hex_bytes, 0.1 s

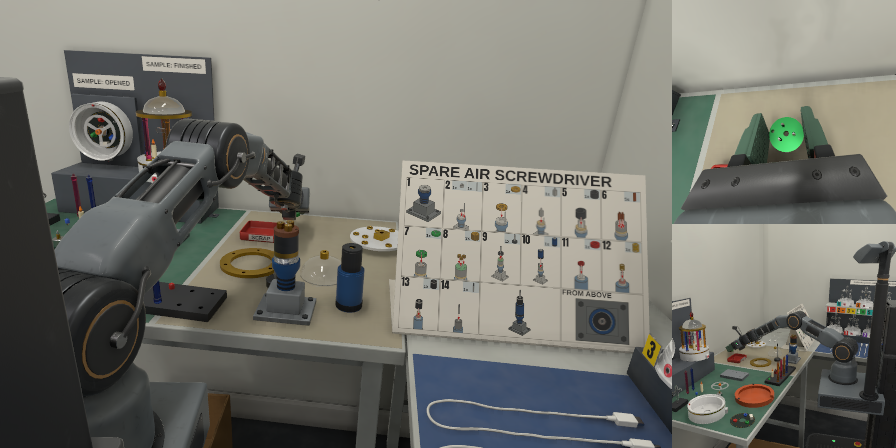R -97 391 1129, 0 51 86, 100 0 0, 41. Base. Camera 447, 2 36 93, 100 -5 0

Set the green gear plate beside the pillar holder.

7D073C75395E80272CBAB800800800
